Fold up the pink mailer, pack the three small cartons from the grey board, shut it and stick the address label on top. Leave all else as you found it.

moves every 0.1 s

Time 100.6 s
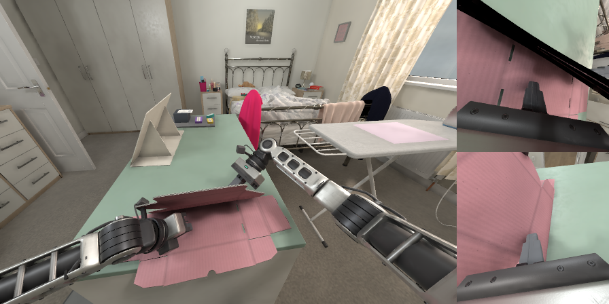C532 R497600340432561459449501586000e572574302 L471613321534575557584449516000e390575253 E492532

R483507496507508487500e504498500
R481507495507508488500e501497502
R479506494506507490500
R478505492504506490500
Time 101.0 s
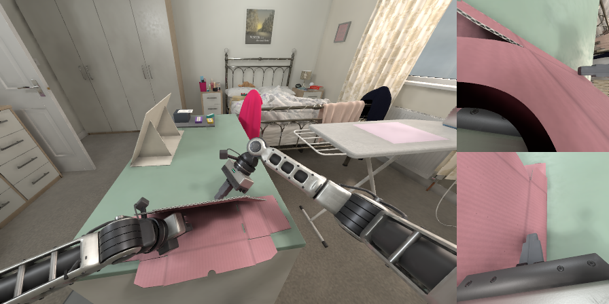C532 R490602339440576474459500591000e572573302 L471613321534575557584449516000e389575253 E492532

R479505492504505491500 L501507497
R485505493502503494500 L501498497
L498489497e496490505
L482488495
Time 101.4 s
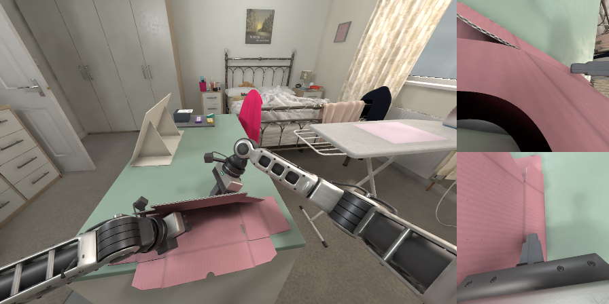C532 R484603336447582479463500593000e569572304 L471611320534576555585449517000e389574254 E492532

L464493493
L455498491
L454499491
L459496488
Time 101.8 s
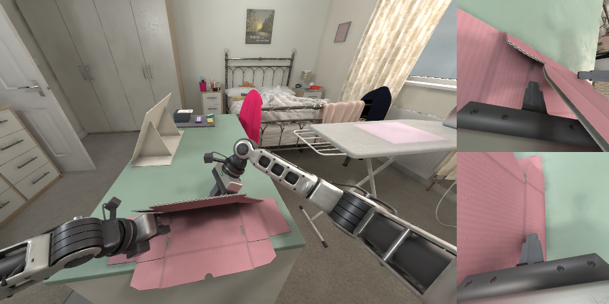C532 R484603336447582479463500593000e569572304 L453609316534576555585450517000e378563241 E492532

L463493485
L465491484
L466491484
L466491484
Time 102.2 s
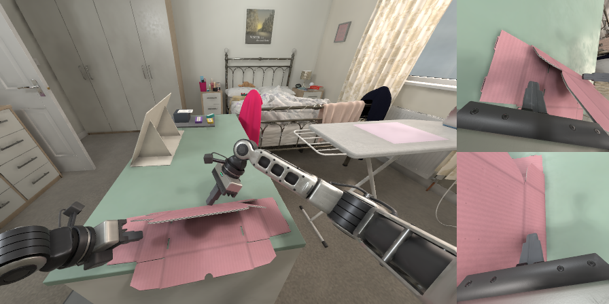C532 R484604336447582479463500593000e569572303 L438605309534576555585450517000e372548227 E492532

R499502501500501499500 L469492485
R499505499502505496500 L481495491
R498508497503510492500 L493499497
R498510496503512489500
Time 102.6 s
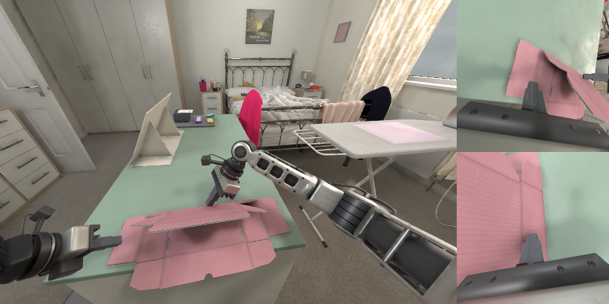C532 R484605336450585485470500595000e569572304 L429603305534576555585450517000e371539219 E492532

R498511496503511488500
R498514495503507487500
R498516495502503486500
R499518494501501486500
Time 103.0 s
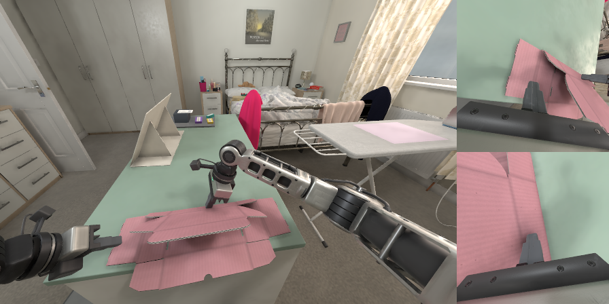C532 R484606335466594495480498598000e565570306 L429603305534576555585450517000e371539219 E492532

R499520494501500487500
R499520494500500491500
R499518495498499497500
R499514496495497506500
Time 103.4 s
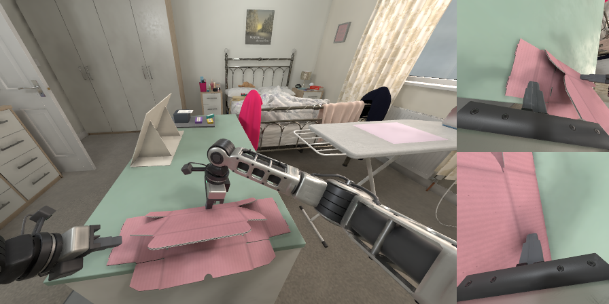C532 R484607335477597498480498598000e561567308 L429603305534576555585450517000e371539219 E492532

R499509498494494513500
R500504500494492516500
R500500502494492516500
R501496504494492516500
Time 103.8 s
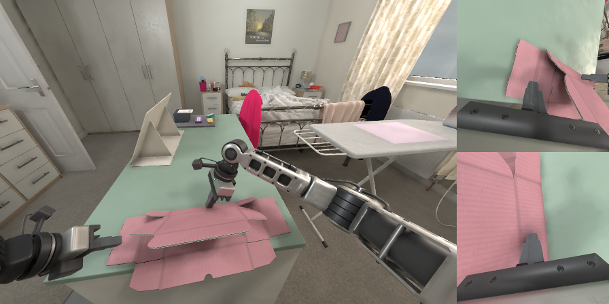C532 R484606335458590487470500595000e567571305 L429603305534576555585450518000e371539219 E492532

R501493505495493517500
R501492507495495515500
R501492508495497512500
R500492509496497511500
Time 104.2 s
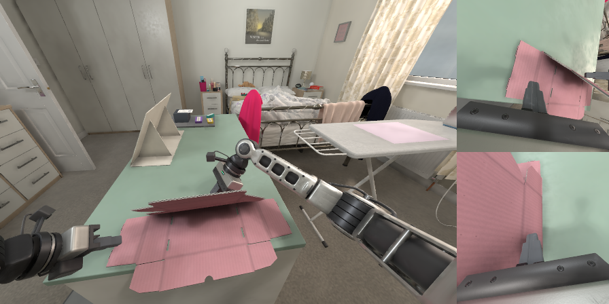C532 R484603338442578476463501593000e569573303 L429603305534576555585450517000e371539219 E492532

R501493510496498512500
R503495516495499513500
R506497522494500514500
R509499526496502511500
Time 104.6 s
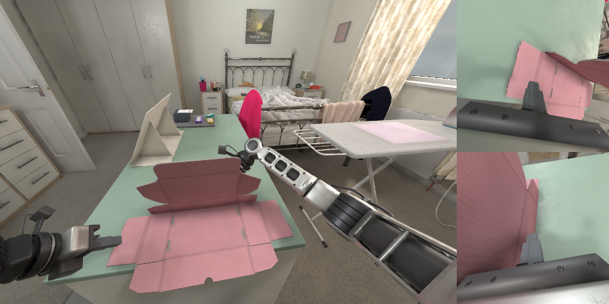C532 R485600344429564469460500592000e566574303 L429603305534576555585450518000e371539219 E492532

R513501529497504508500
R522500533499508504500
R532498536500510501500
R541498533501509499500
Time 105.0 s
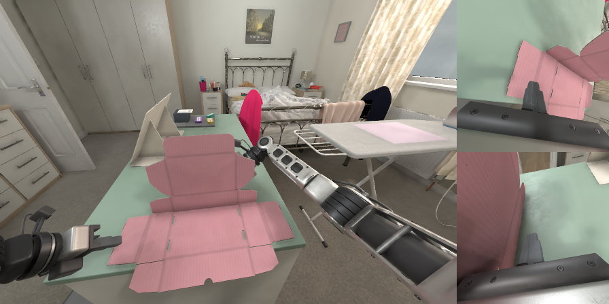C532 R495600358422557475470500595000e566570305 L429603305534576555585450518000e371539219 E492532

R546501527501508497500
R549503525501507496500
R547502522501505496500
R529501514501503498500
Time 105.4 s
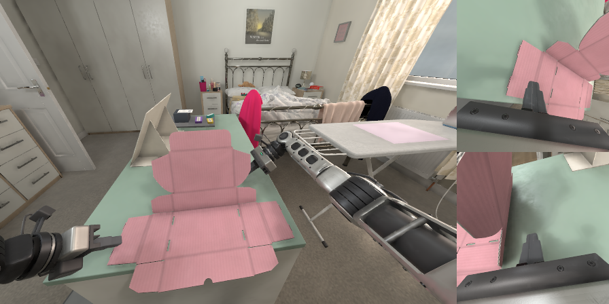C532 R515601369423561483479500598000e570564307 L429603305534576555585450518000e371539219 E492532

hold
hold
hold
hold
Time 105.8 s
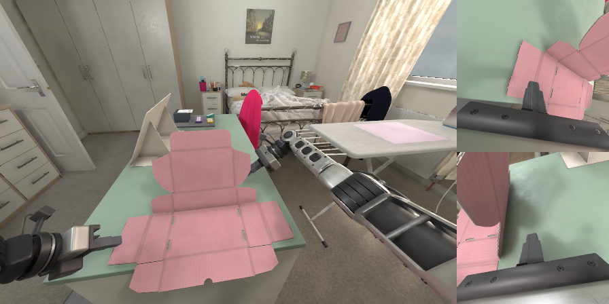C532 R517601370423562485480500598000e570564307 L429603305534576555585450518000e371539219 E492532

hold
R515488494502501497500e526502492 L516502506494504498500
R530476488504502493500 L533504511488508496500
R538471484505503492500 L543504514486510495500
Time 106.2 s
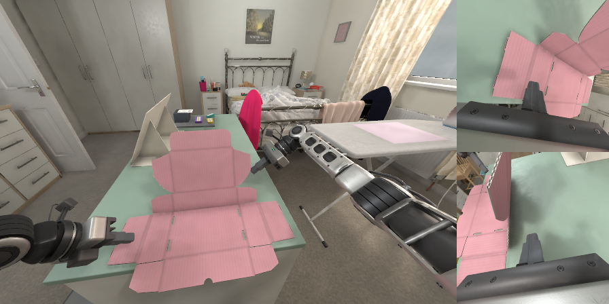C532 R525594367427567489482497598000e580564304 L438604308541580543584448517000e372546226 E492532

R536471482506503492540 L542504514485510495500e513533551
R524483471506502492540 L541504513485510495500
R510497459505502492540 L541504513486510495500
R502504452505502492540 L541504513485510495500
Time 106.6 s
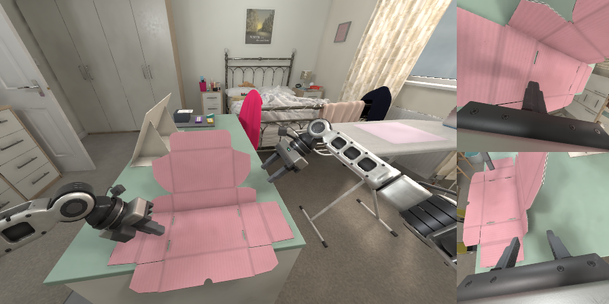C532 R533589353435576498485490598070e598565294 L456606314552584518582446516000e379559247 E492532

R500505450505502492535 L540503514485510495500
R500506449505502492500 L541502514485510495500
R499505449505502492500 L540502513486509495500
R488507455505502491500 L527502509491506496500
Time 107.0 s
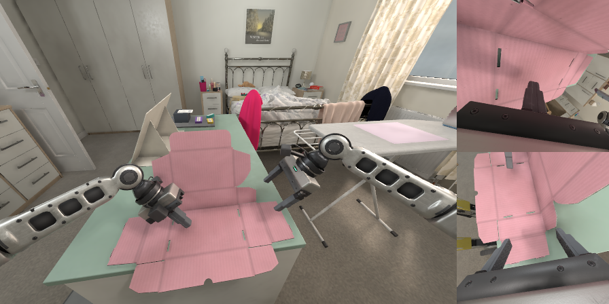C532 R533591332445583507487483598091e612564280 L473607320559581492581443516000e393566267 E492532

R475510463505502492500 L510501504
R466511468506502492500 L500500501
R466512469506502492500 L499500500500500500500
R466512470505502492500 L500500500
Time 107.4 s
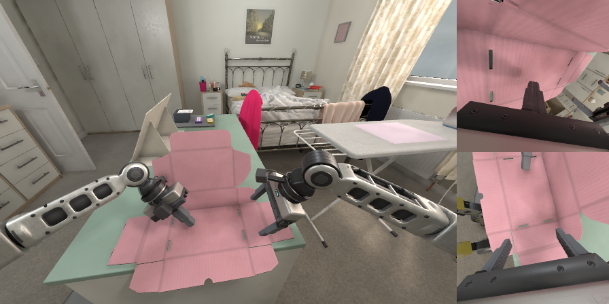C532 R519597318456588516488476596091e608568282 L474607320559580490580442516000e396567270 E492532

R466512470505502492500
R466511470505502492500
R466511470505503492500
R466511470506503492500
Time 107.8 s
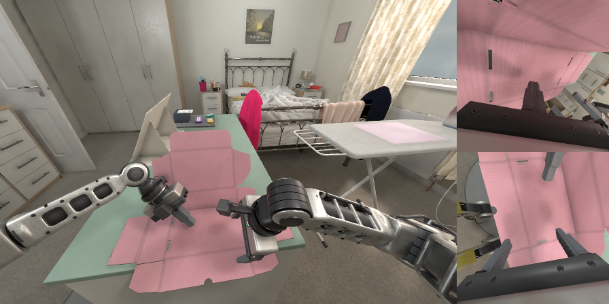C532 R505601305468591525489470595091e592577290 L474607320559580490580443516000e396567270 E492532

R467511471506502492500
R478507480504501495500
hold
hold
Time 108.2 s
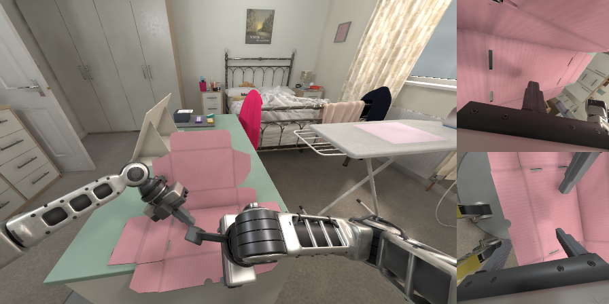C532 R497604298474592530489466593091e577582294 L474607320559580491580443516000e396567270 E492532

hold
R496508493500503500500 L499509497500502500500
R493516488500506500500 L499517495500503500500
R494518491 L499521494500503500500
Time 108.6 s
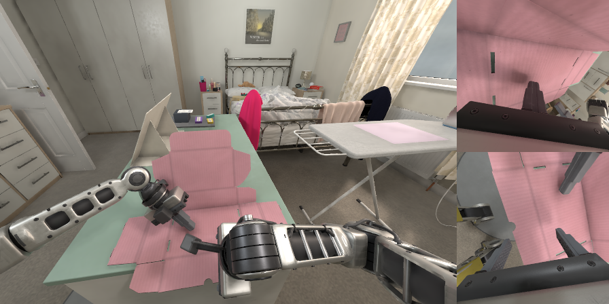C532 R495608295475592531493466594091e575584293 L474612319559580489581442514000e396568269 E492532

R498517498 L499519494500503500500
R500517501 L499512496
R500516502 L499510497499501501500
R499506509e503497503
